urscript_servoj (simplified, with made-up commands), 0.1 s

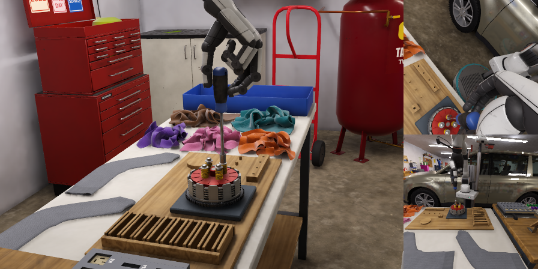R joints -15 25 64 -57 137 106, 614 123 302, 27 21 -94, -76 -55 -34, 35, tips 21 38 177, 34 94 178, 9 95 177, -15 60 80, -31 59 73. Torso joints 453. Base. Camera 11 933 506, 61 -74 -30, -78 -63 -4
servoj([-0.2688, 0.4370, 1.1141, -0.9974, 2.3881, 1.8577])
rq_move(189)
set_thumb([0.021, 0.038, 0.177])
set_index([0.034, 0.094, 0.178])
set_middle([0.009, 0.095, 0.177])
set_ring([-0.015, 0.060, 0.080])
set_little([-0.031, 0.059, 0.073])
set_torso([0.453])
set_base([0.000, 0.000, 0.0000])

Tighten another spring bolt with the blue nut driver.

servoj([-0.2889, 0.3819, 1.1944, -1.0106, 2.2252, 1.5281])
rq_move(188)
set_index([0.034, 0.095, 0.178])
set_middle([0.009, 0.095, 0.178])
set_ring([-0.014, 0.058, 0.085])
set_little([-0.031, 0.057, 0.077])
